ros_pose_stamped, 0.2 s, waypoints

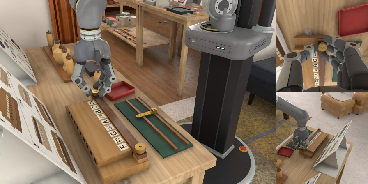R 653 -101 79, 0 0 -100, -94 34 0, 23, tips 0 -23 176, 30 12 175, 0 24 179, -30 12 175. Camera 1088 528 476, -63 -62 -48, -71 71 1
pose: {position: {x: 0.6533, y: -0.1008, z: 0.0786}, orientation: {x: 0.575, y: -0.818, z: -0.002, w: 0.001}}
gripper: {position: 0.0233}
thumb: {thumb_x: 0.0000, thumb_y: -0.0229, thumb_z: 0.1763}
index: {index_x: 0.0303, index_y: 0.0118, index_z: 0.1754}
middle: {middle_x: 0.0000, middle_y: 0.0237, middle_z: 0.1786}
ring: {ring_x: -0.0303, ring_y: 0.0117, ring_z: 0.1754}

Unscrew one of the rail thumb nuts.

pose: {position: {x: 0.6523, y: -0.1015, z: 0.0786}, orientation: {x: 0.408, y: -0.913, z: -0.001, w: -0.002}}
gripper: {position: 0.0284}
thumb: {thumb_x: 0.0000, thumb_y: -0.0249, thumb_z: 0.1753}
index: {index_x: 0.0303, index_y: 0.0158, index_z: 0.1754}
middle: {middle_x: 0.0000, middle_y: 0.0277, middle_z: 0.1786}
ring: {ring_x: -0.0303, ring_y: 0.0157, ring_z: 0.1754}
